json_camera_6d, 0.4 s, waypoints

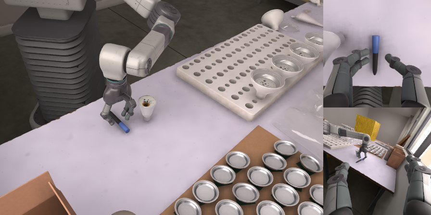R -602 -274 816, 87 41 -26, -39 26 -88, 126, tips 0 -75 146, 12 74 147, -12 74 147. L -144 35 928, -6 73 68, -77 40 -50, 35, tips 0 27 146, 12 -25 146, -12 -26 147. Camera 709, 6 -73 -68
{"right": {"position": [-0.602, -0.274, 0.816], "rotation": [0.296, -0.871, -0.392, -0.391, 0.264, -0.882], "gripper": 0.126, "thumb": [0.000, -0.075, 0.146], "index": [0.012, 0.074, 0.147], "middle": [-0.012, 0.074, 0.147]}, "left": {"position": [-0.144, 0.035, 0.928], "rotation": [0.637, 0.557, -0.533, -0.768, 0.402, -0.498], "gripper": 0.035, "thumb": [0.000, 0.027, 0.146], "index": [0.012, -0.025, 0.146], "middle": [-0.012, -0.026, 0.147]}}

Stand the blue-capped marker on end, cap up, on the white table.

{"right": {"position": [-0.602, -0.274, 0.816], "rotation": [0.295, -0.872, -0.391, -0.391, 0.263, -0.882], "gripper": 0.126, "thumb": [0.000, -0.075, 0.146], "index": [0.012, 0.074, 0.147], "middle": [-0.012, 0.074, 0.147]}, "left": {"position": [-0.127, 0.064, 0.936], "rotation": [0.637, 0.555, -0.535, -0.769, 0.408, -0.493], "gripper": 0.033, "thumb": [0.000, 0.026, 0.146], "index": [0.012, -0.024, 0.146], "middle": [-0.012, -0.025, 0.147]}}
